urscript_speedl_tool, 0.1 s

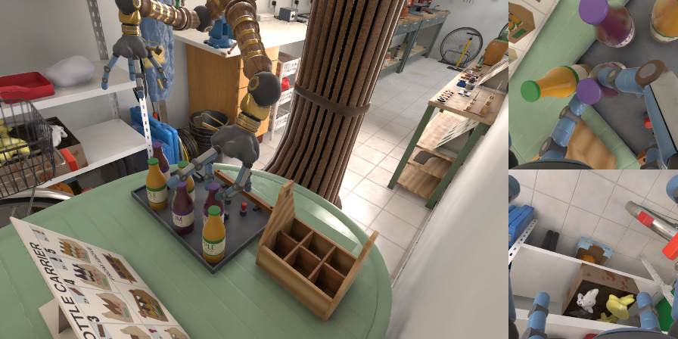R -417 443 1066, -3 100 -9, -89 -7 -44, 195, tips 0 -110 179, 109 0 179, 0 109 179, -109 0 179. L -56 495 550, -37 86 -34, -68 0 73, 22, tips 0 22 178, 141 0 162, -1 -20 177, -138 0 164. Base. Camera 1384, 6 60 79, 100 -10 0

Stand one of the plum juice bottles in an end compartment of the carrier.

speedl(in_tool([0.000, 0.000, 0.000, 0.00, 0.00, 0.00]), a=5) # right
rq_move(0) # right
set_thumb([0.000, 0.000, 0.000]) # right
set_index([0.000, 0.000, 0.000]) # right
set_middle([0.000, 0.000, 0.000]) # right
set_ring([0.000, 0.000, 0.000]) # right
speedl(in_tool([0.011, 0.001, -0.010, 0.00, 0.00, 0.00]), a=5) # left
rq_move(245) # left
set_thumb([0.000, 0.000, 0.000]) # left
set_index([-0.029, 0.000, 0.024]) # left
set_middle([0.000, 0.000, 0.000]) # left
set_ring([0.022, 0.000, 0.017]) # left
set_base([0.000, 0.000, 0.00])
